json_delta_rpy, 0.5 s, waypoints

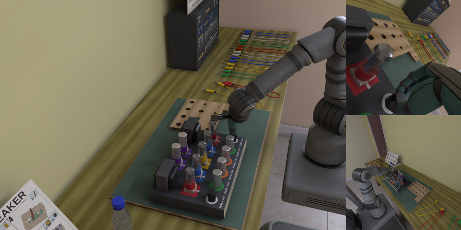R 362 69 84, 0 1 -100, 26 -97 -1, 15, tips 13 24 104, 18 51 105, 3 52 105. Base. Camera 194 988 781, 32 -77 -55, -94 -35 -5

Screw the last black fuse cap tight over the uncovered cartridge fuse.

{"arm": {"position": {"x": -1.7, "y": -1.7, "z": -0.3}, "rotation": {"roll": -0.5, "pitch": -0.1, "yaw": -75.1}, "grip": 0.00, "thumb": {"thumb_x": 1.1, "thumb_y": 12.4, "thumb_z": -3.4}, "index": {"index_x": -0.2, "index_y": -4.1, "index_z": -1.2}, "middle": {"middle_x": 0.2, "middle_y": -2.6, "middle_z": -1.1}}, "base": {"forward": -0.1, "left": -0.1, "turn_left": 0.0}}
